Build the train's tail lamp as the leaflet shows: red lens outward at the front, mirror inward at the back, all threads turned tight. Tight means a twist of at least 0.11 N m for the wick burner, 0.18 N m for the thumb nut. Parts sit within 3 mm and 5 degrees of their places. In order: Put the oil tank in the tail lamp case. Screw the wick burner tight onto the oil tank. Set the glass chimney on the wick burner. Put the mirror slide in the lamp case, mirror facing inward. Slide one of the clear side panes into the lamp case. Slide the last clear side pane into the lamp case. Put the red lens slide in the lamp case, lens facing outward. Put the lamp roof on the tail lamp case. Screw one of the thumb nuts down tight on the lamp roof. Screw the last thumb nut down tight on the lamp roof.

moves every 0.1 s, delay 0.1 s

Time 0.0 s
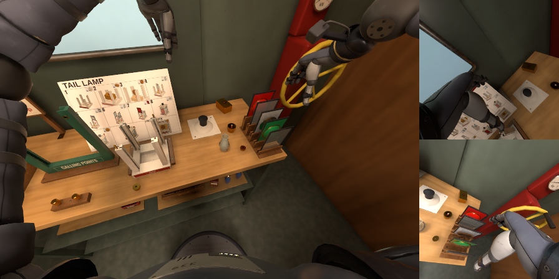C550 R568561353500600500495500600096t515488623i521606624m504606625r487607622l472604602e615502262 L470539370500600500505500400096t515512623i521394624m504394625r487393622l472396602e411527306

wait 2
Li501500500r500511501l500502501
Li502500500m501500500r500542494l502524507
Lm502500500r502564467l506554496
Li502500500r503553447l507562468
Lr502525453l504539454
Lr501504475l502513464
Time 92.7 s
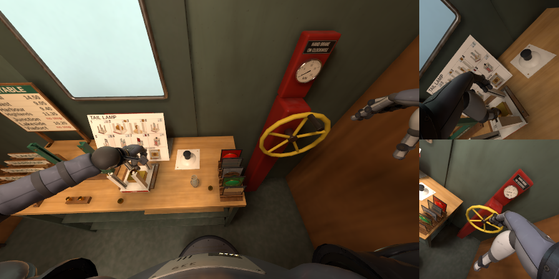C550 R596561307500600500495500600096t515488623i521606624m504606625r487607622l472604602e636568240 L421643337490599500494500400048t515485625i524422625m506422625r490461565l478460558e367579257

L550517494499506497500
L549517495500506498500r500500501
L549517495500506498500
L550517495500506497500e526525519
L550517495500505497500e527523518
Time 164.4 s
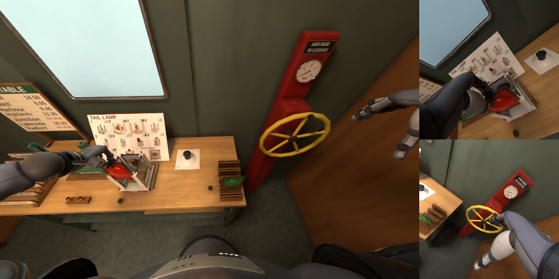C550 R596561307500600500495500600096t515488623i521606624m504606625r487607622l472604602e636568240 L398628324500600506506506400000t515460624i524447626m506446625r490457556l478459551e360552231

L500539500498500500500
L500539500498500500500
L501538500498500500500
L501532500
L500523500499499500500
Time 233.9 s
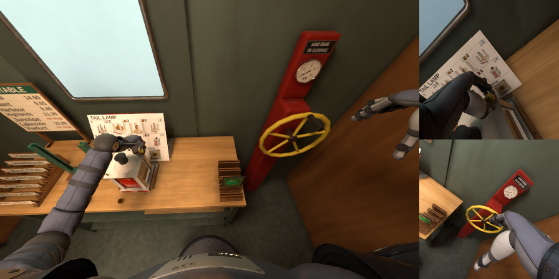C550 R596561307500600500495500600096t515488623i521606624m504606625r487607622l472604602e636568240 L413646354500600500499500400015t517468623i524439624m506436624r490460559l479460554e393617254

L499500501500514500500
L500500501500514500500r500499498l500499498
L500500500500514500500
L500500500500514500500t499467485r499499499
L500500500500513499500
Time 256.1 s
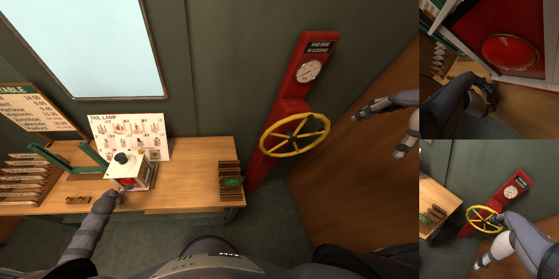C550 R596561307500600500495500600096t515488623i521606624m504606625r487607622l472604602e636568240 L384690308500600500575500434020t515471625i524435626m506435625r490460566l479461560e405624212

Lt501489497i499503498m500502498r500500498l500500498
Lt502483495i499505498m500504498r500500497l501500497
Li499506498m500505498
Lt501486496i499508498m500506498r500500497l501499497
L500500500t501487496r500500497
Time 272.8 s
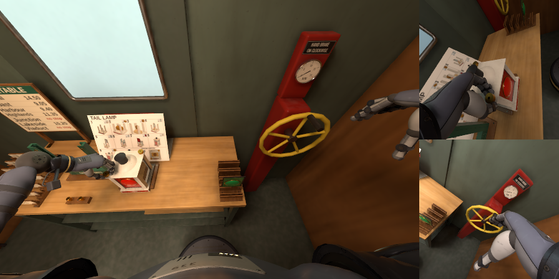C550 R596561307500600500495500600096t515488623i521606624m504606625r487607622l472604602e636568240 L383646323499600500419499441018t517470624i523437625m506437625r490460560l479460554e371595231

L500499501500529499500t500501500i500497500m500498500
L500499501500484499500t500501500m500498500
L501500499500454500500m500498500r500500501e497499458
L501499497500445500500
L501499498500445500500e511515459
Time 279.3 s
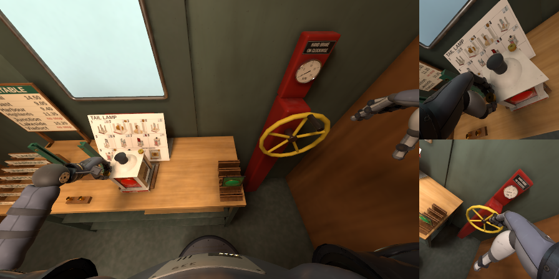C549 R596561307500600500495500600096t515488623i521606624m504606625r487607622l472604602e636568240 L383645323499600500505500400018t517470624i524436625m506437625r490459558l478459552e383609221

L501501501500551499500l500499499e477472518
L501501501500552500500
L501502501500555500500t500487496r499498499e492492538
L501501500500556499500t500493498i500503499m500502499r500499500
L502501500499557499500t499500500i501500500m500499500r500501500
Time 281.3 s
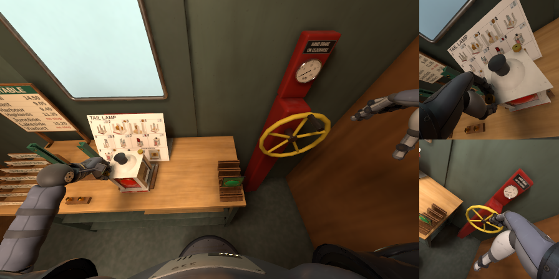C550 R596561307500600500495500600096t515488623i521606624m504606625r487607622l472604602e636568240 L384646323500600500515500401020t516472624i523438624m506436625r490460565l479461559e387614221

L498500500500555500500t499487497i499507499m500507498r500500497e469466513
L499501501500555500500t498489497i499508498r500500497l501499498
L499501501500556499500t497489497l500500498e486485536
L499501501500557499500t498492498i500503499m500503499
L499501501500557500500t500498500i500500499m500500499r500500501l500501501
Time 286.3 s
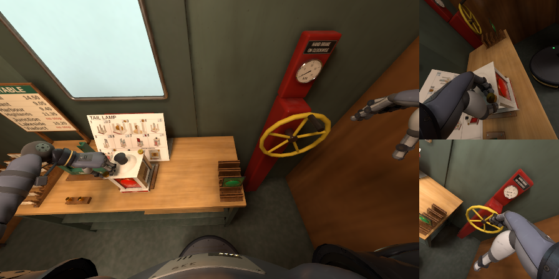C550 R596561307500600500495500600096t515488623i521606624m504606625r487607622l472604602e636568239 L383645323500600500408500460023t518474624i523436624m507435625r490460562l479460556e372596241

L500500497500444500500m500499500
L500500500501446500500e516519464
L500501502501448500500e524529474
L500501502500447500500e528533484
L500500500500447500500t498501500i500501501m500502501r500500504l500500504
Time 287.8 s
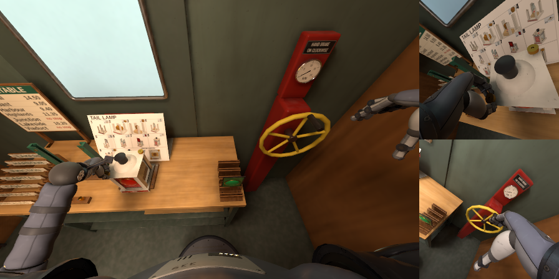C550 R596561307500600500495500600096t515488623i521606624m504606625r487607622l472604602e636568240 L383645323499600500543500410019t516471624i523437625m506437624r490460561l479460555e391617224

L499501500500554499500
L500501500500553500500r500499497l500499498e469464507
L500501501500552500500
L500501501500553499500l500499498e485484529
L500501501500555499500t499489497
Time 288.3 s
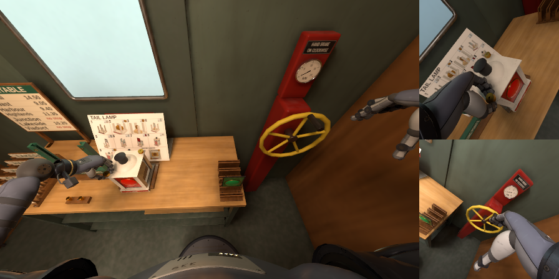C550 R596561307500600500495500600096t515488623i521606624m504606625r487607622l472604602e636568240 L383645323499600499449499414018t516470624i524437625m506437624r490459558l478459553e373598224

L500502501500557499500t500495498i499502499m500502499
L500501500500557499500t500500499i500499500m500499500l500500501
L501501500500528499500t500502500i500498500m500498500
L501501500500484500500t499503500i500498500m500497500
L500501499500454500500m500498500e498500459
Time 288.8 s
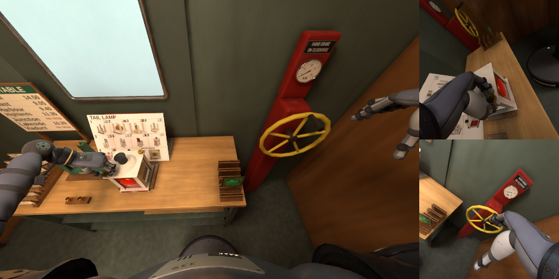C550 R596561307500600500495500600096t515488623i521606624m504606625r487607622l472604602e636568239 L383645323500600500405500470022t517473624i524436625m506436624r490459557l478459553e371595243

L500501498500445500500
L501501499500444499500i500498500e513516459
L501501501500445500500e530538468
L500501502500446500500i500498501e535542478
L499500501500446501500
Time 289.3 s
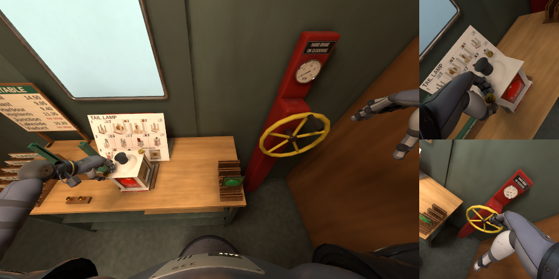C550 R596561307500600500495500600096t515488623i521606624m504606625r487607622l472604602e636568240 L384646323500600499473500404024t516474624i524435624m506434624r490459557l478459553e377602223

L500500500500446501500t499497501i500502501m500503501r500501509l501502507e536537501
L500501500500444501500t499501501i500504501
L500501500500464500500i500504500m500503501
L500501501500508500500t500496499m500501499l500500501
L500502500499543501500t501490497i499503498m500503498r500499498l500500498
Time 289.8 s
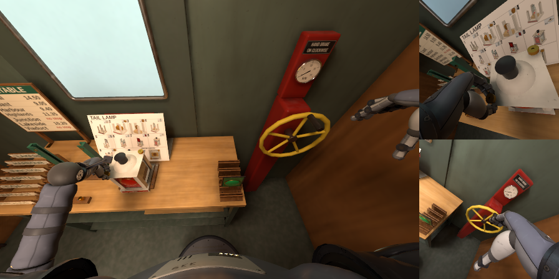C550 R596561307500600500495500600096t515488623i521606624m504606625r487607622l472604602e636568240 L383645323501600500548500412022t515474625i524437626m506436626r491460566l479461560e394620224

L499502498499555500500t501484496i499505498m500505497r500500497e459459490
L499501498500556500500t500486496l501500497
L499501500500555500500t499488497i499506498m500506498r500500497e470467514
L500501501500555500500t498490497i499507498m500507498r500500497l501499498
L500501501500556499500l500500498e486486537
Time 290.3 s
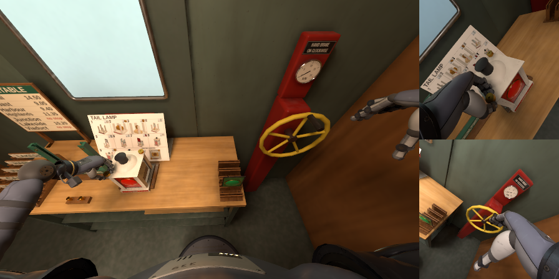C549 R596561307500600500495500600096t515488623i521606624m504606625r487607622l472604602e636568240 L384645323499600500455499411018t517470624i523437625m506437625r491460562l479461556e377602223

L499501501500557499500t499493498i500504499m500503499l500500499
L499501501500558499500t500498500i500499500m500500499r500500501l500501501
L499501501500541499500t500501500i500498500m500498500
L500501501500498500500t500502500i500497500m500497500l500500501
L500501499500461500500r500500501
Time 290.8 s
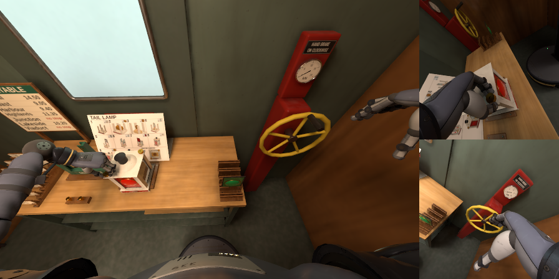C550 R596561307500600500495500600096t515488623i521606624m504606625r487607622l472604602e636568240 L383645323500600500404500474021t518473624i524436625m506436624r491460562l479461556e373596244

L500501498500446500500e501503452
L500501498500444500500e508509456
L500501500501445500500t500499500e520524464
L500501502501446500500e527531474
L500501502500446500500i499499501
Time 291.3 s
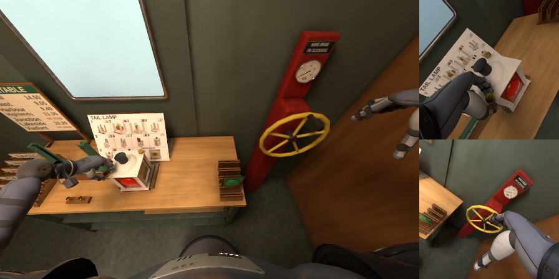C549 R596561307500600500495500600096t515488623i521606624m504606625r487607622l472604602e636568240 L384645323500600500467500406024t518473624i524435624m506434625r491460563l479461556e376601224

L500501500500446500500t497496500i500502501m500503501r499499503l500500503e534535498
L500501500500445501500t498501500i500502501
L500500500500454501500t498501500i500501500m500504500
L500501501499494500500t501496499i499501499m500500499
L500502501499535500500t501489498i499504499m500503498r500500498l500500498
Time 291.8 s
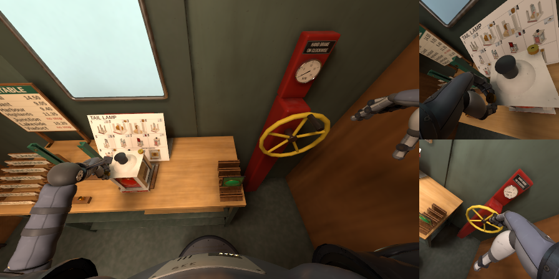C550 R596561307500600500495500600096t515488623i521606624m504606625r487607622l472604602e636568240 L384645323500600501551501414022t515473624i524436625m506436625r490459565l479461559e393619224

L499501499500552500500t501485496i499505498m500504497r500500497
L499501498500554500500t499486496i500504499l501500497e463461498
L499501500500554500500i500506498m500506498r500500497
L499501501500554500500t497489497i499508498m500507498r500500497l501499498e477474522
L499501501500555499500i499507498l501499498
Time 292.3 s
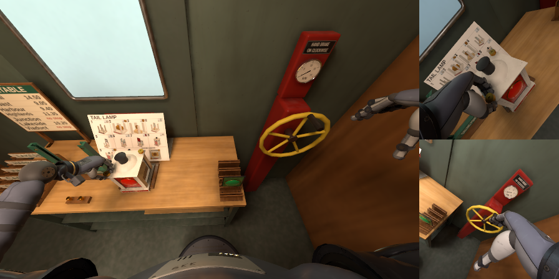C549 R596561307500600500495500600096t515488623i521606624m504606625r487607622l472604602e636568240 L384645323499600500461500408018t518470624i524437625m506436624r490460562l479460556e377602222

L500501501500557499500t498491498i499505499m500505499l500500498
L499501501500557500500t499496499i500501500m500501500r500500501l500501500
L499501501500552500500t500500499i500499500m500499500l500501501
L499501501500516499500t500501500i500497500m500497500
L500501501500473499500e500503476
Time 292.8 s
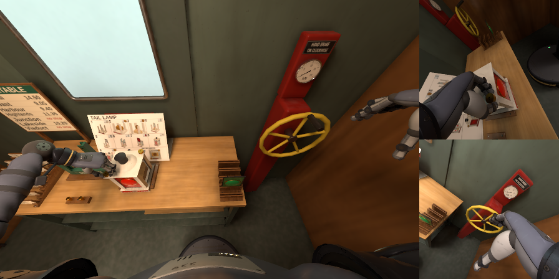C550 R596561307500600500495500600096t515488623i521606624m504606625r487607622l472604602e636568240 L383645323499600500403500476021t518472624i523436625m506436625r490460561l479461555e372596243

L500501499500449500500l500500501
L500501498500444500500i500499500
L501501499500446500500e514517461
L501501501501447500500e524529471
L500501502501447500500m500501499e528532480
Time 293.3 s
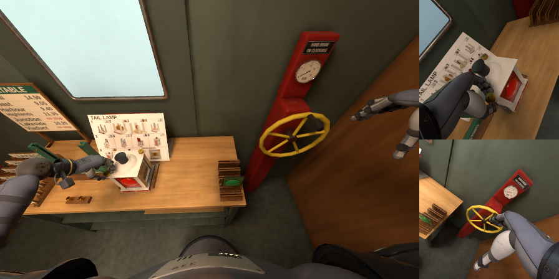C549 R596561307500600500495500600096t515488623i521606624m504606625r487607622l472604602e636568241 L384645323500600500459500409023t518472624i524434625m506433625r490460562l478461556e374599226

L500501501500447500500t497500500i500498501m500500501r500500502l501500502
L500500500500446500500t497501500i500502501m500504501r500500504l501500504e536538505
L500500500500445500500m500503501r500500504
L501501501500473500500i500504500m500504500l500500502
L501501502499517501500t500495499i500501499m500501499
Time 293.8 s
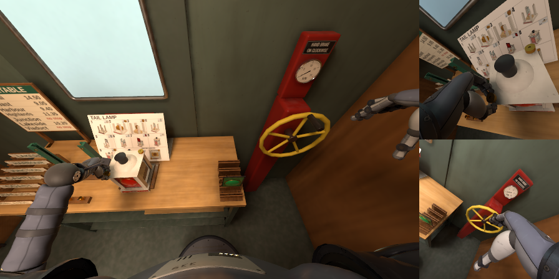C550 R596561307500600500495500600096t515488623i521606624m504606625r487607622l472604602e636568240 L383645323501600501550500414022t515473624i524435626m506436626r490460566l479461560e392617223

L500501500499546501500t501490498i500502499m500503498r500500498l500500498
L499501498500554500500t501486497i499503499m500504498r500500497e461459492
L499501499500554499500t500486497i499504499m500505498l501500497
L499501501500552499500i499507498m500507497r500500497l501499497e474470516
L500501501500552500500t497489497m500508497r500500497
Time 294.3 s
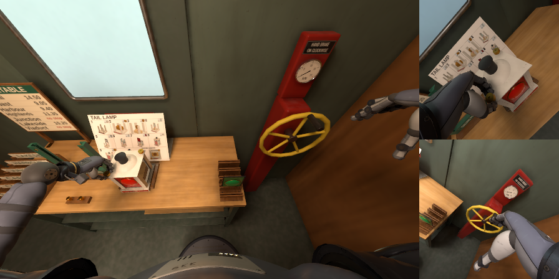C549 R596561307500600500495500600096t515488623i521606624m504606625r487607622l472604602e636568241 L384645323500600500471500404019t517470624i523436625m506436625r490460563l479461557e378603222

L500501501500554500500l500500498e489488537
L499501501500556500500t498492498i500503499m500504499r500500499
L499501501500558499500t500498500i499500500m500501500r500500501l500500501
L500501501500541499500t500501500i500498500m500498500r500500502
L500501501500497499500t500503500i500497500m500497500
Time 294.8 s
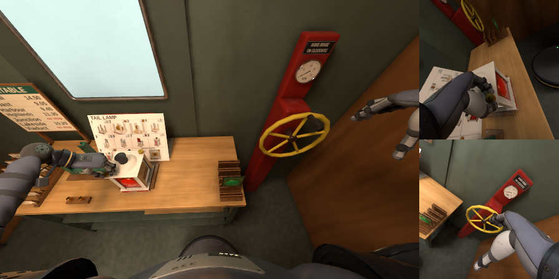C550 R596561307500600500495500600096t515488623i521606624m504606625r487607622l472604602e636568240 L383645323499600500404500471020t518471625i524436625m506436625r490460561l479460556e372596241

L500501500500461500500
L500501498500446500500e500502454
L501501499500444500500e506508457
L501501500500446499500i499499501m500499500e518522465
L500501501501448500500e524529474
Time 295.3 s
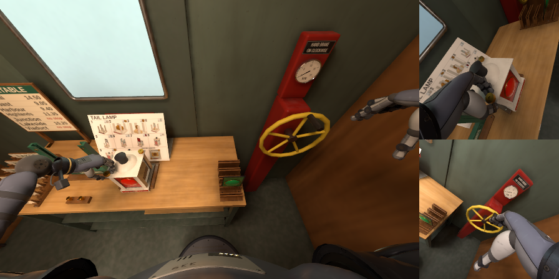C549 R596561307500600500495500600096t515488623i521606624m504606625r487607622l472604602e636568241 L383645323499600499449499414025t518473624i524434625m506433625r490460563l479460556e372596228

L500501501500448500500
L500501501500447500500t497496500i501502501m500503501r500500504l500501503e533536497
L500501500500445501500t497495500i501504500m500504500
L500501500500447501500m500504500r500500503
L500501501500466501500t501497499i499502499m500501499
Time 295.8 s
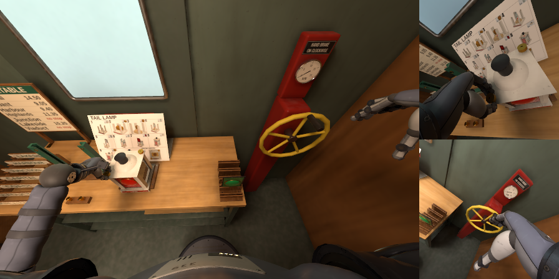C549 R596561307500600500495500600096t515488623i521606624m504606625r487607622l472604602e636568240 L383645323500600500543500410021t515472625i524436626m506435625r490460566l479461559e388614222

Lt503491498i499504499m500502499r500500498l500500499
L500501500499498500500t504486496i499506498m500504498r500500497l501500497
Lt503485495
Lt503485495i499507498m499506498r500500497l501499497
L500500501500504500500i498508498r500500497l501499497
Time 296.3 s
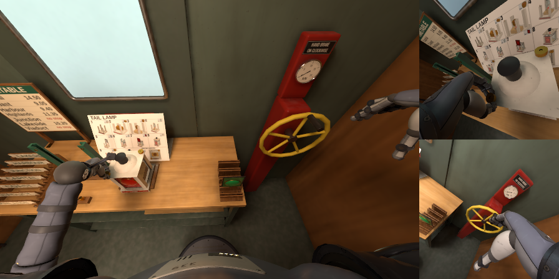C550 R596561307500600500495500600096t515488623i521606624m504606625r487607622l472604602e636568240 L384646323500600500560500420018t516470624i524437625m507436625r490460563l479461557e395620226

L499501501499523500500
L499501500499544500500r500500497l500500498
L500501500500553500500
L500501500500554499500m501503499r500500497l500500498e462458496
L500501500499553499500
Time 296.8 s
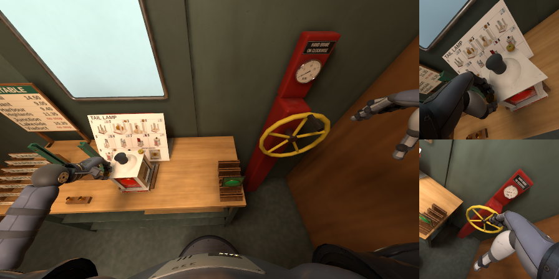C549 R596561307500600500495500600096t515488623i521606624m504606625r487607622l472604602e636568240 L384645323499600500502500400018t517470624i523437625m505438624r491460559l479460553e383609220

L500501500500552500500e478474520
L501502500500553500500t499485496r499499499l500499499
L501502500499555499500t499486497i499507498
L500502500499557499500t499494498i500503499m500501499r500499500e497497548
L500501500500556500500t500500499i500499500m500499500r501501500l500501501
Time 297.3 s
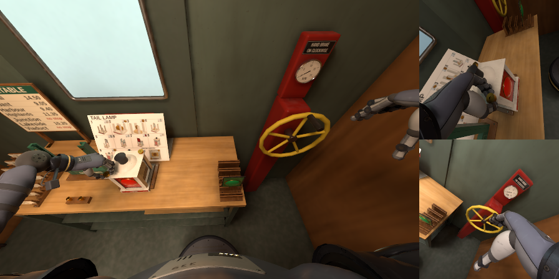C550 R596561307500600500495500600096t515488623i521606624m504606625r487607622l472604602e636568240 L383645323500600500418500443018t519470624i523437625m506437625r490459557l479459552e371595233

L501501499500524500500t499502500i500499500m500498500
L500501499499479500500t498503500i500497500m500497500r500501500
L500501498499452501500
L500501498500444501500e501500453
L501501500501445500500t500500499e511513458
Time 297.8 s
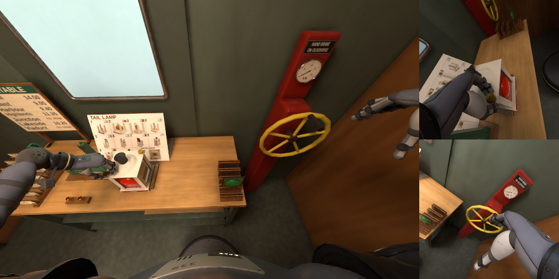C550 R596561307500600500495500600096t515488623i521606624m504606625r487607622l472604602e636568240 L383645323500600499424499435025t518474624i523434625m506434625r491460558l478460553e371594235

L500501501501447500500t500499500e520525467
L500501502500448500500
L500501501500448501500i500498501e528532488
L499501500500447501500t497496501i500503501m500503501r499499509l500501507
L499501500500445501500t497496500
